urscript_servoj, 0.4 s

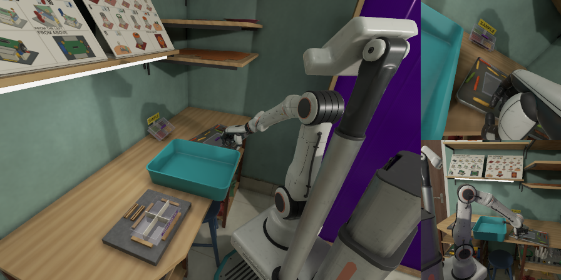R joints 27 -2 127 53 34 -94, 571 -123 20, 15 3 -99, 97 17 16, 3, tips 24 49 154, 26 85 157, 9 61 104, -14 56 92, -30 54 82. Torso joints 316. Base. Camera -177 585 652, 69 -52 -49, -58 -81 4
servoj([0.4699, -0.0302, 2.2151, 0.9225, 0.5993, -1.6394])
rq_move(250)
set_thumb([0.024, 0.049, 0.154])
set_index([0.026, 0.085, 0.157])
set_middle([0.009, 0.061, 0.104])
set_ring([-0.014, 0.056, 0.092])
set_little([-0.030, 0.054, 0.082])
set_torso([0.316])
set_base([0.000, 0.000, 0.0000])

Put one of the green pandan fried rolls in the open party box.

servoj([0.4690, -0.0514, 2.1979, 0.8580, 0.6216, -1.5772])
set_index([0.026, 0.084, 0.157])
set_middle([0.009, 0.062, 0.105])
set_ring([-0.014, 0.057, 0.094])
set_little([-0.030, 0.056, 0.085])
set_base([0.000, 0.000, 0.0001])
